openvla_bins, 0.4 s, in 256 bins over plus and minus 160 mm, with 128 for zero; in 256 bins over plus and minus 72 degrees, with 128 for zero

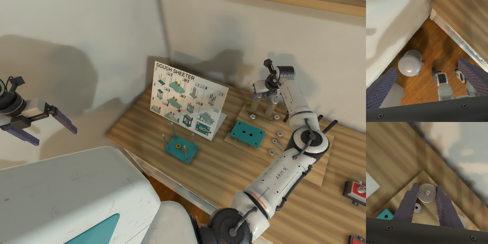R 384 -136 942, 4 16 99, 99 -15 -2, 35. L -467 50 672, 10 54 84, 95 -30 8, 128. Base. Camera 890, -10 -54 -84

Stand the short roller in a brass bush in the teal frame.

127 122 117 128 128 128 0 128 128 128 128 128 128 255 128 128 128
